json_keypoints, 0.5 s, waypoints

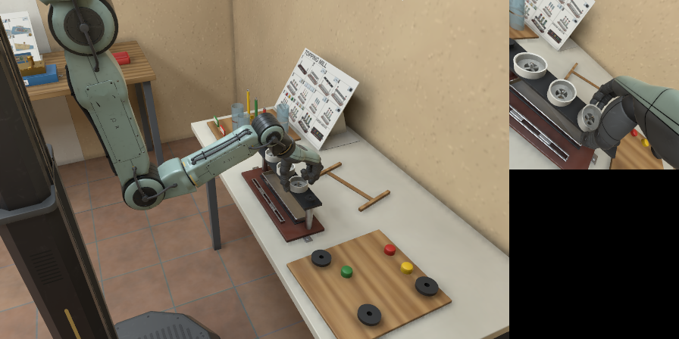R 569 8 136, 0 0 -100, 99 13 0, 63, tips 19 15 149, 31 97 150, 8 97 150, -13 49 79. Base. Camera 54 -868 898, 32 75 -58, 92 -40 -2
{"arm": {"points": [568.5, 7.3, 256.1, 527.7, 2.3, 136.0, 609.6, 12.8, 136.1], "thumb": [19.2, 15.1, 148.7], "index": [31.2, 96.7, 149.7], "middle": [8.5, 96.9, 149.9], "ring": [-13.4, 48.7, 79.2]}, "base": [0.0, 0.0, 0.000]}

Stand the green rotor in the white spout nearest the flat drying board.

{"arm": {"points": [568.6, 7.3, 312.7, 526.0, 2.0, 192.6, 611.5, 12.9, 192.8], "thumb": [19.2, 13.9, 148.6], "index": [31.2, 98.3, 149.7], "middle": [8.5, 98.5, 149.9], "ring": [-13.5, 48.7, 79.4]}}
